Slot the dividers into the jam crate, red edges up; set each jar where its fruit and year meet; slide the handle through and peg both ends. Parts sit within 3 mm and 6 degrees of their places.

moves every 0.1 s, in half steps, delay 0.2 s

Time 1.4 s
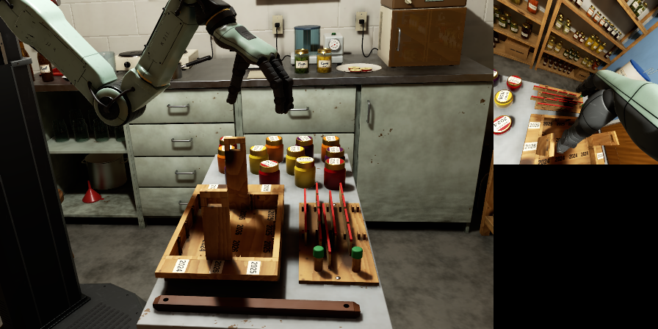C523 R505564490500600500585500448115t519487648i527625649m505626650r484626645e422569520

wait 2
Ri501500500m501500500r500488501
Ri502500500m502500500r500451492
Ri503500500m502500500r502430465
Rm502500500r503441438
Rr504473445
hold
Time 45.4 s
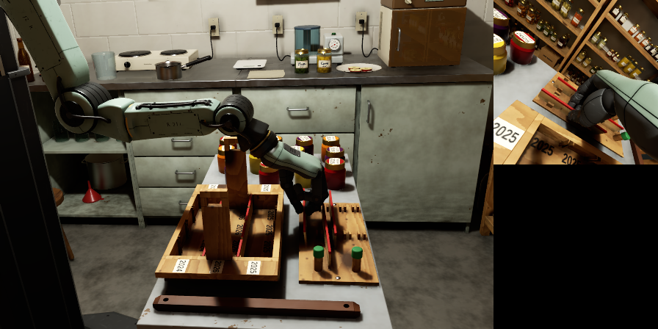C523 R528622476509600499599491491002t519545649i531566650m509565650r487548579e409565495

R500458500t503525490m499490494
R500446500r500500497
R500454500m499489495r500500497
R500470500r500500497
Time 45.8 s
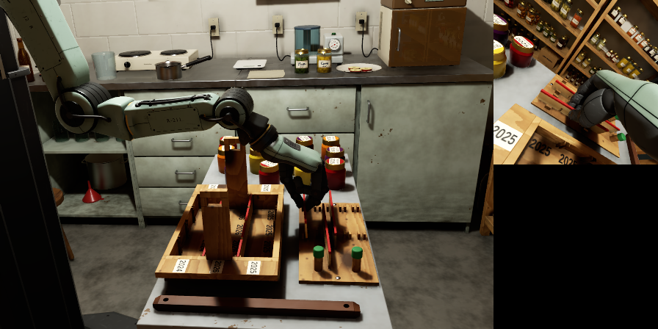C523 R528615477509600499599491491000t519547648i530564650m508565649r487548575e409565495

R500486500r500501497
Rr500501497
hold
Rr500501497
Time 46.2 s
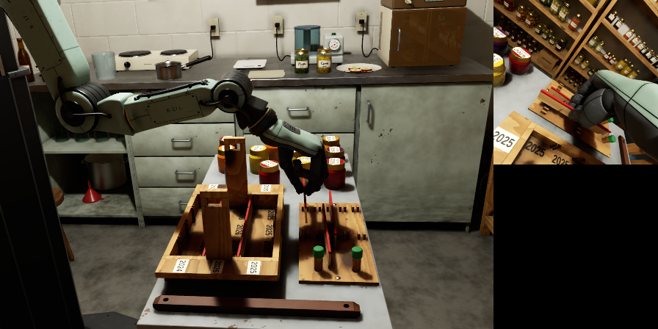C523 R528610477509600499599491491000t519547648i530564650m508565649r487549571e409565495

R499498497
R494498494500506500500
R486498488500516500500r500502499
R477498483500526500500
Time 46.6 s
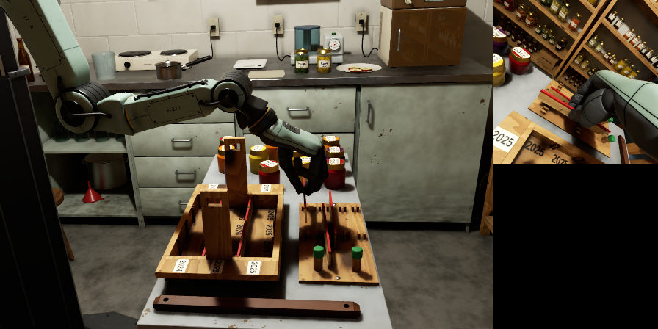C523 R528609476509600499599491489000t519547648i530564650m508565649r487550568e409565495

R470496479500532500500
R468494476499534502500
R468496476499536502500
R469496477499536502500
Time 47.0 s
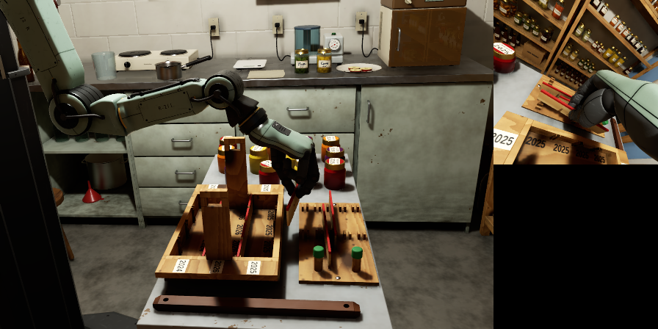C523 R522609472508600498595492470000t519547648i530564650m508565649r487552567e405566496

R469498477499536502500
R471496478499534502500
R469496477499534502500
R469496477499536502500
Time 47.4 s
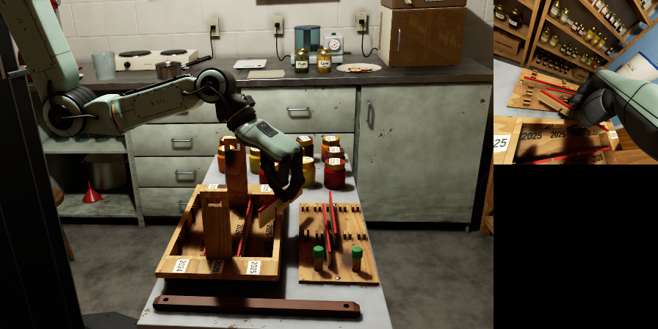C523 R514608466506600495581492442000t519547648i530564650m508565649r487552567e400567498

R469496477501536503500
R469496477501534503500
R469496477499534502500
R469496477499534502500
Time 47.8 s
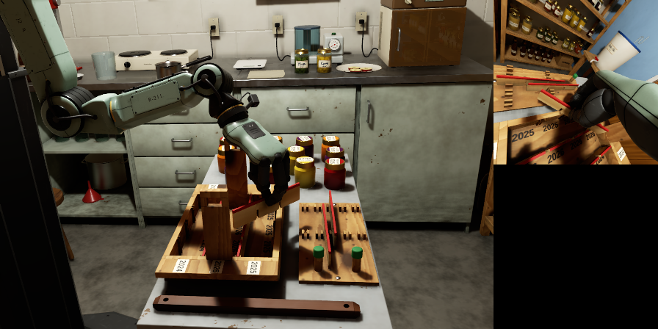C523 R508607461504600495565493424000t519547648i530564650m508565649r487552567e399568499

R470496475501534503500
R470498475501536503500
R470498475500536504500
R469498477500534504500
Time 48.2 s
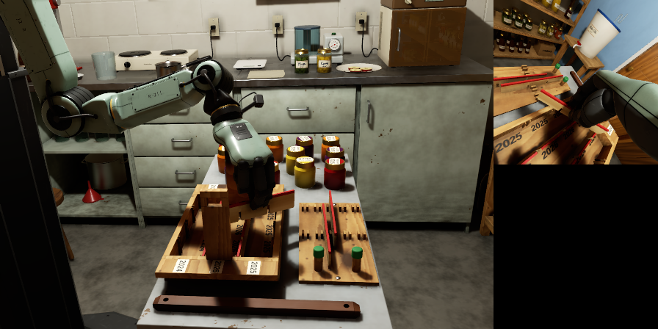C523 R501606456502600494543494410000t519547648i530564650m508565649r487552567e399568499

R468498476499534502500
R469500474499534502500
R470502475501534503500
R471504478502534501500t502524491m499489494
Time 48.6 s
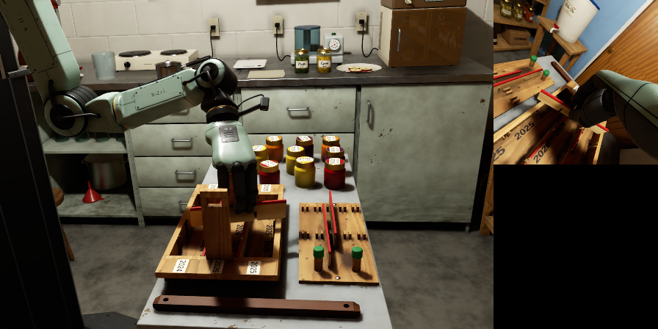C523 R493606449499600494514494401000t519547648i530564650m508565649r487552567e402567498

R473506479500532500500
R479510484501522503500
R489510492501512503500
R497506496
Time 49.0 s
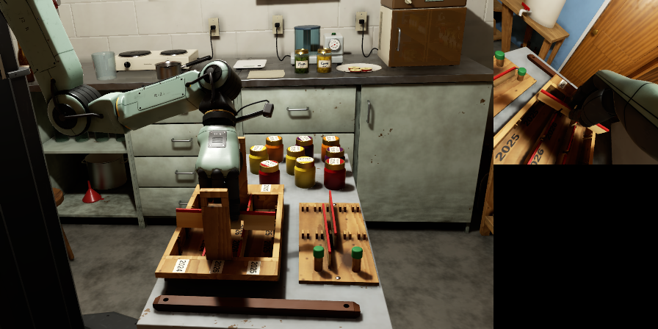C523 R488607445498600495492495400000t519547648i530564650m507565649r487552567e404567497

hold
R500500500
hold
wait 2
R504502502
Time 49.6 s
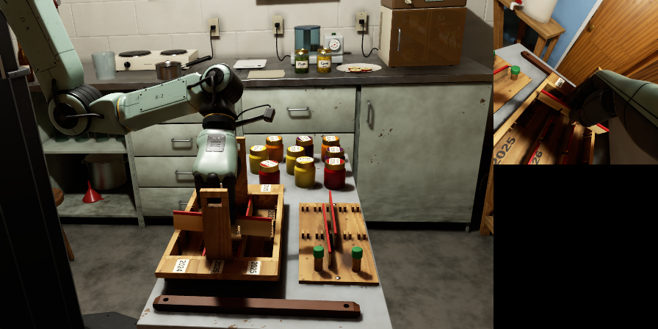C523 R487608445497600496489495401000t519547648i530564650m507565649r487552567e404566496

R504506502499500497500
R502508501
R500510500
R500512500
R500512500
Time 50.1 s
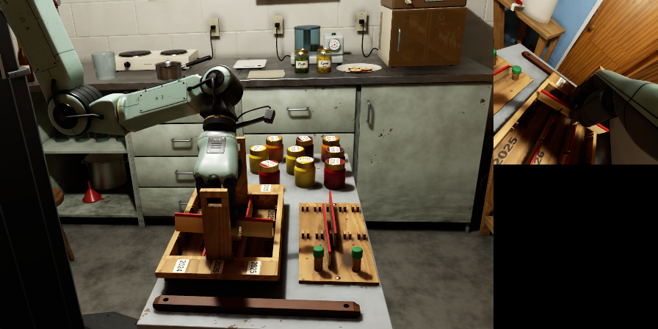C523 R487610445498600495489495401000t519547648i530564650m507565649r487552567e404566496

R500510500
R503506499
R504502500
R500504500499500493500
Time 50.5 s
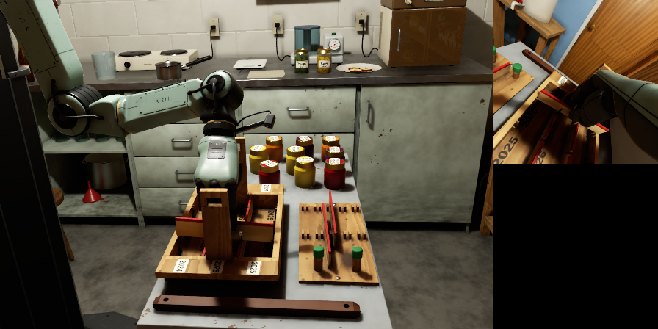C523 R487612445498600495489495401000t519547648i530564650m507565649r487552567e404566497

R496508500499500488500
R493510501499500486500
R495508502499500493500
R498506499500500500500
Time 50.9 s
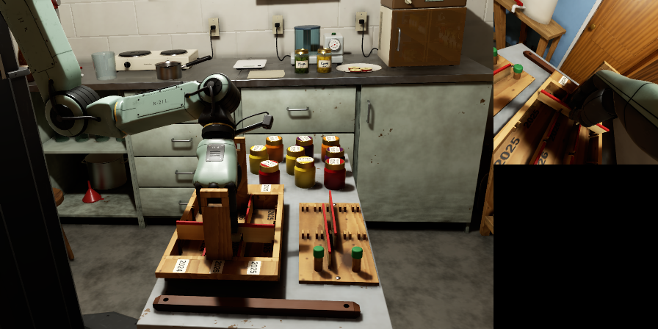C523 R487613445504600495489495401000t519547648i530564650m507565649r487552567e400567497

R501504498
R500502500499500502500
hold
hold
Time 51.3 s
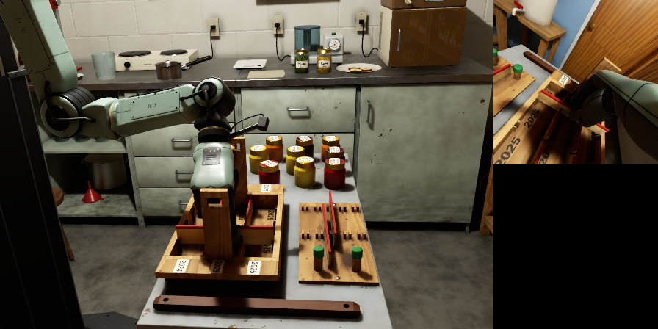C523 R487615445505600495489495401000t519547648i530564650m507565649r487552567e400568497

R500500500
hold
hold
R500504500
R500510500
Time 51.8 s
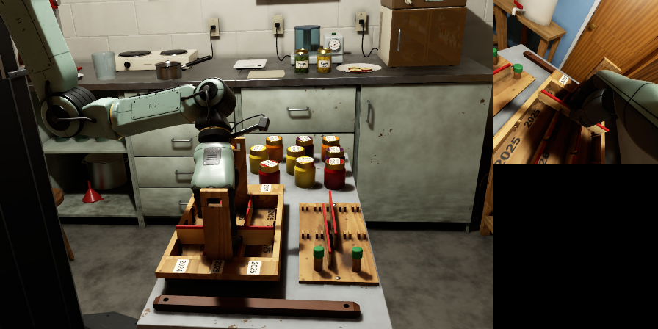C523 R487615445505600494489495401000t519547648i530564650m507565649r487552567e400568497

R500516500t502523491i497486495
R500522500
R500522500
R500520500
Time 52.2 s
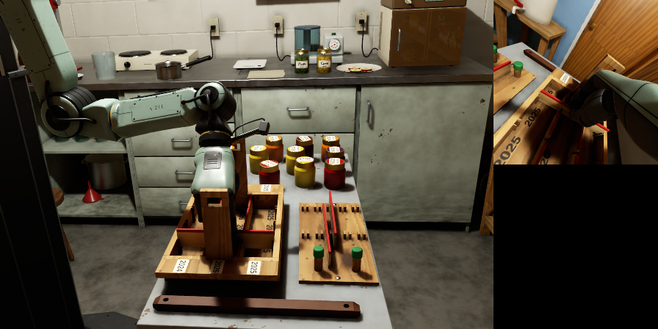C523 R487618445505600494489495401000t519547648i530564650m507565649r487552567e400568497

R499514502
R500510500t501518494i498490496m500492496
Rt500506498i499497499m500497499
Rt500499500i500501500m500501500
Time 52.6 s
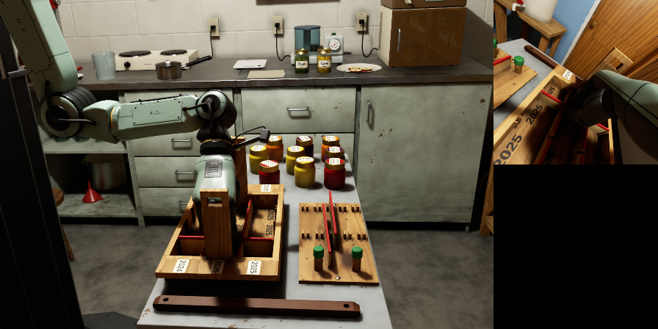C523 R487621445505600494489495401000t519547649i530564650m507565649r487552567e400568497

R500502500
Ri500501500m500501500
Rt500500499i500501500m500501500
Rt500498500i500503500m500503500
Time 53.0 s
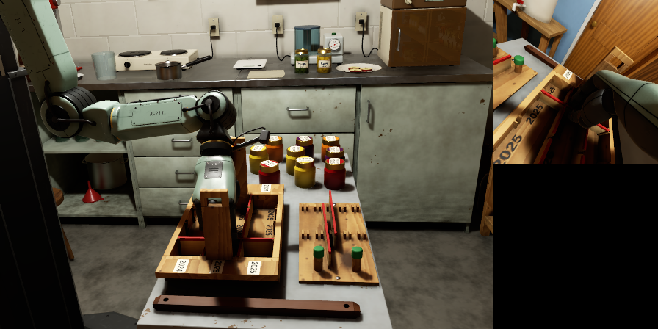C523 R487622445505600494489495401002t518545649i530565651m507566650r487552567e400568497

Rt501494500i500511501m500507500r500499503
Rt501494500i500507499r500499506
Rt501497500i500503499m500503500r500499506
Rr500499507
Rr500499506
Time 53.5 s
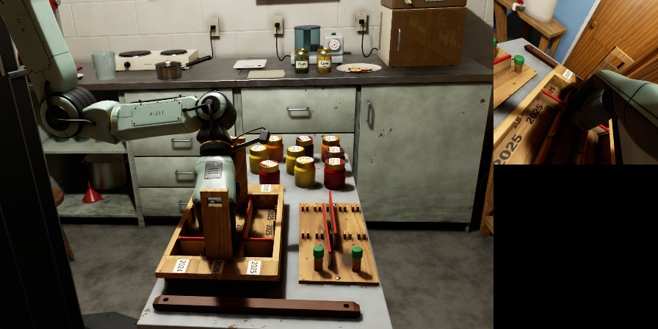C523 R487622445505600494489495401015t519539649i530574650m508573650r487551572e399568497

Rm501500500r500498505
hold
hold
R500486500
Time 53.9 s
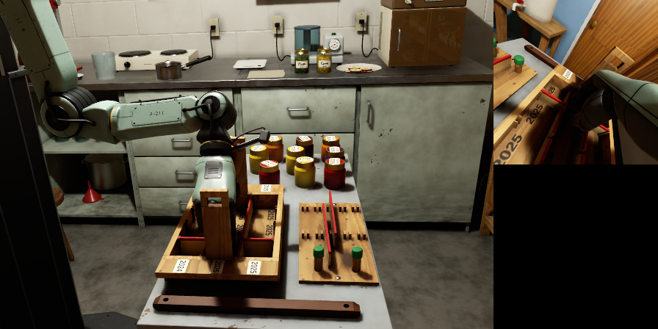C523 R487622445505600494489495401014t519539649i530573650m508573650r487549578e400568497

R502472501500498500500
R512462507500490500500
R523458512500480500500
R534470516499472502500
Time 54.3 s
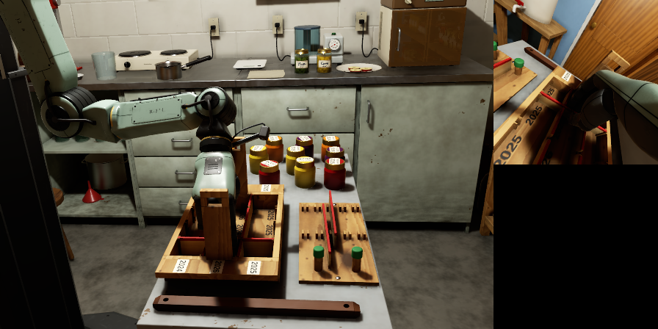C523 R488618445505600495491495401014t519539649i530573650m509573650r487548579e400568498

R540488519499468502500
R541498520499466502500
R543500521500464500500
R543498521500464500500
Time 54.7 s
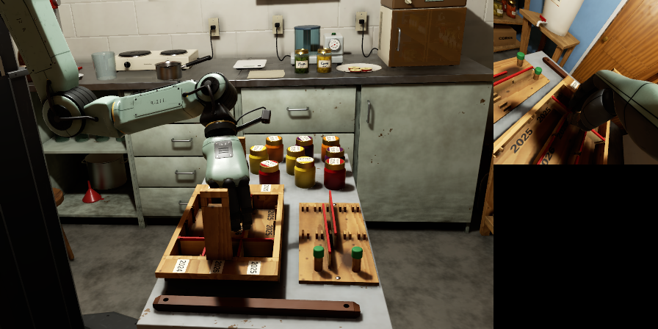C523 R495612449505600495513494401014t519539649i530573650m509573650r487548579e401567498

R541498522500466500500
R541500522498466499500
R543500521498464499500
R543500521500464500500
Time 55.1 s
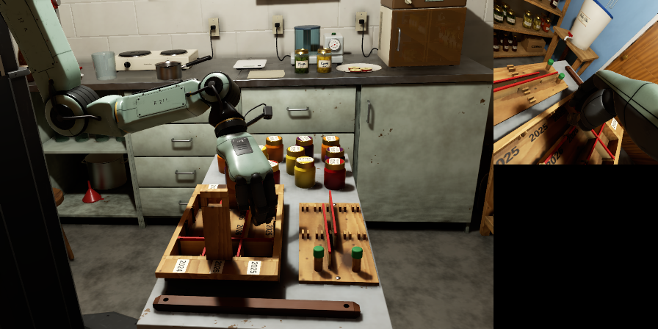C523 R504612453505600496536495407014t519539649i530573650m509573650r487548579e402567498

R541500520501466498500
R541500520499466497500
R541500520498464499500
R543500521500464500500
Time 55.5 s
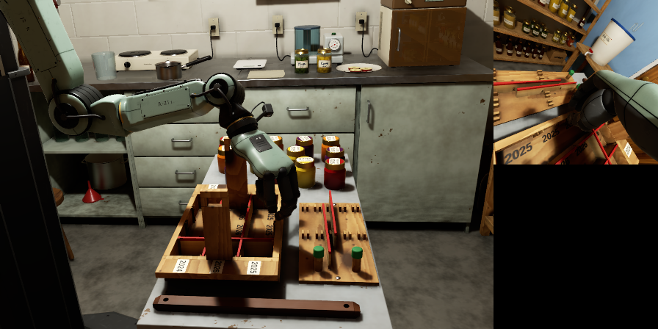C523 R515612459506600496562494422014t519539649i530573650m509573650r487548579e405566497

R543500521501466498500
R541500520499466497500
R541498520498466499500
R541500520500466500500
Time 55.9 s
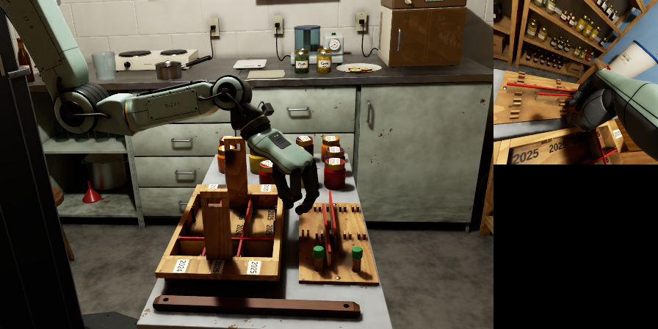C523 R523612463506600497579493439014t519539649i530573650m509573650r487548579e409565496

R541500520501466498500
R541500520501464498500
R541500520499464497500
R538506518499468497500
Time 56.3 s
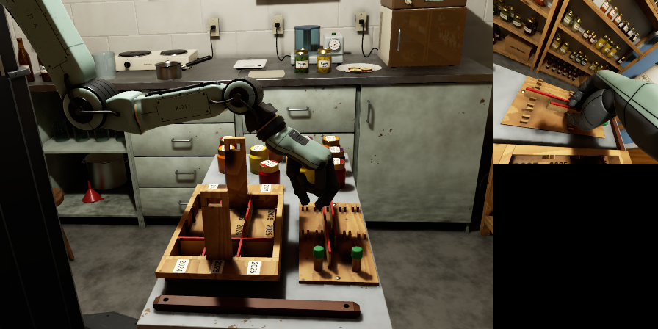C523 R533612467507600498592493463014t519539649i530573650m509573650r487548579e415563494

R534512516500472500500
R522516510500482500500
R509516505501492498500
R501510503
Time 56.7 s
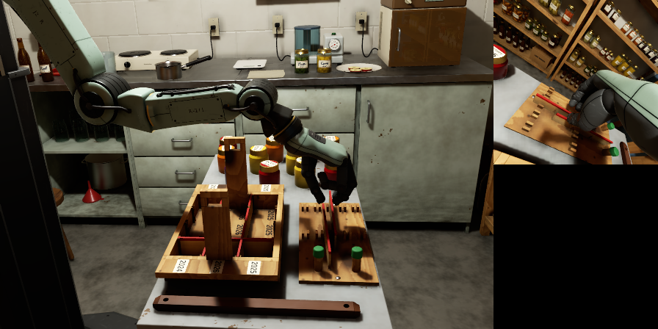C523 R542614472508600499599492489014t519540649i530573650m509573650r487548579e424559491

hold
R497502501500500500500
R500502500
hold
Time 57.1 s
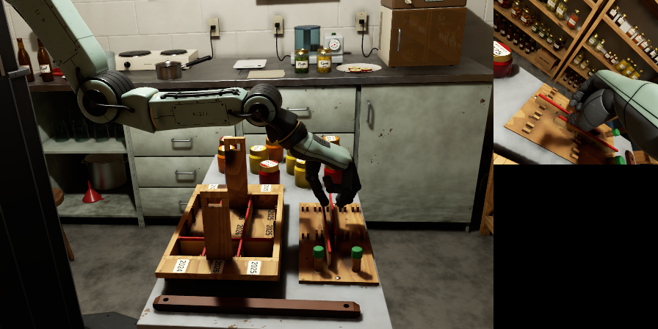C523 R543616472509600500599491491014t519540649i530573650m509573650r487548579e424559491

hold
hold
R498498487
R498496474
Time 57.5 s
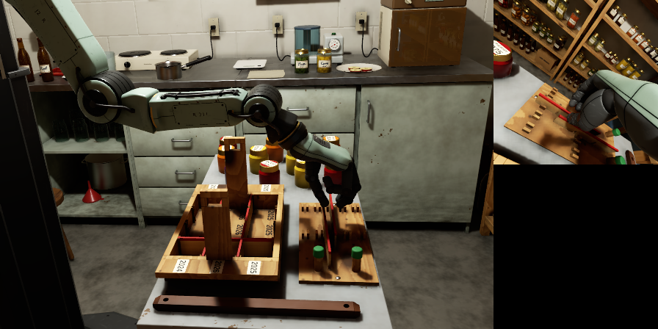C523 R543616472509600500599491491014t519540649i530573650m509573650r487548579e424559491

R495494459
R494494447499498497500
R495498454
R496504469
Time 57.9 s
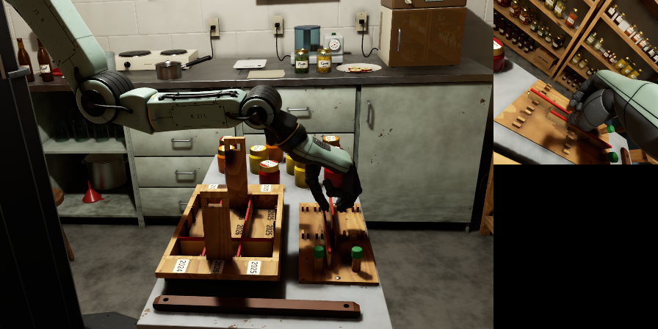C523 R542615465509600500599491491014t519540649i530573650m509573650r487548579e424558489

R498510483
R497514496
R493510501
R487502502
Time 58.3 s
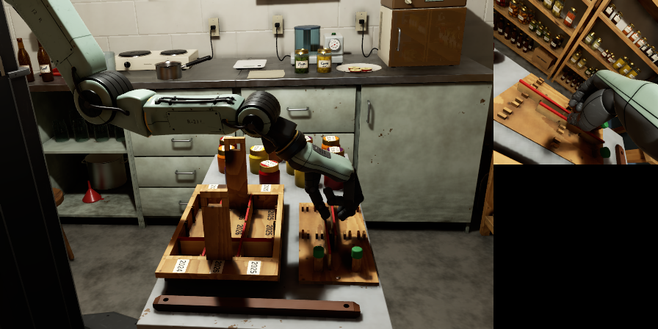C523 R541617459510599499599490492014t519540649i530573650m509573650r487548579e424558486

R487494502
R495486504
R505488521
R511496538
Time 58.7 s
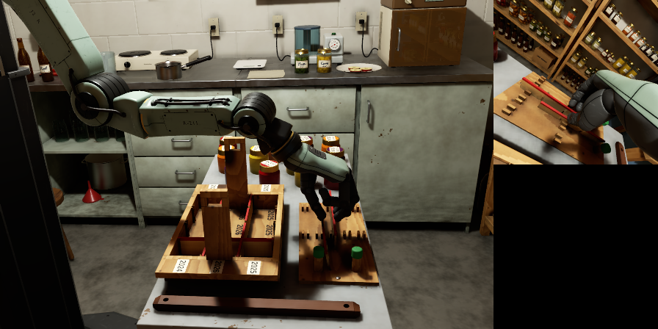C523 R539616460510599499599490492014t519540649i530573650m509573650r487548579e422559486

R513502548499500502500
R513504548501500503500
R511504535
R507502522
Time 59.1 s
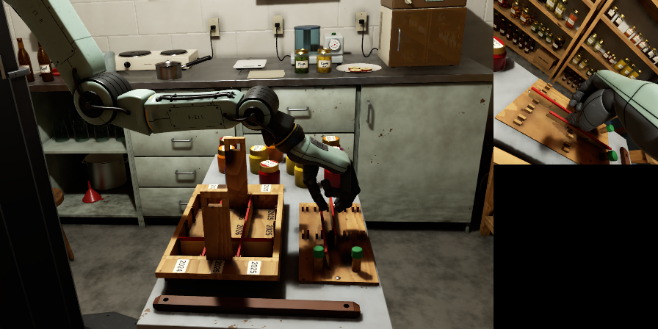C523 R541616468509600499599491492014t519540649i530573650m509573650r487548579e423559489

R503500511
R501500503
hold
hold
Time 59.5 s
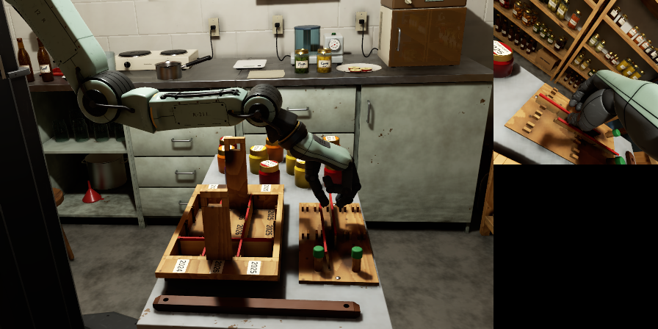C523 R543616472509600500599491492014t519540649i530573650m509573650r487548579e424559491

hold
R503506499500500504500
R504512500499500506500
R504516500500500504500
R504520500500500504500t500501500i501499500m500499500
R503516499t500505500i501495500m500495500
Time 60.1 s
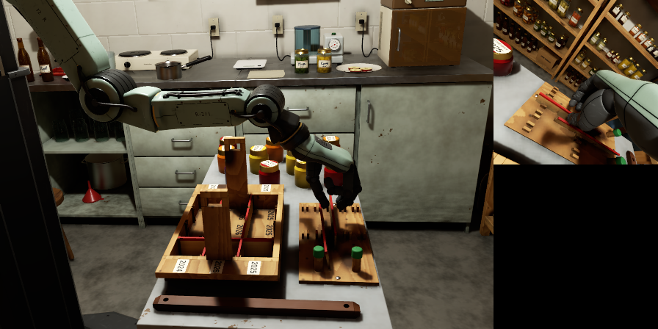C523 R543618472506600499599494492014t519540649i530573650m509573650r487548579e426557490

R500510500i500495500
R498506499t500505500i500495500m500495500
Rt500504500i500495500m500495500
R497500501t500504500i500495500m500495500
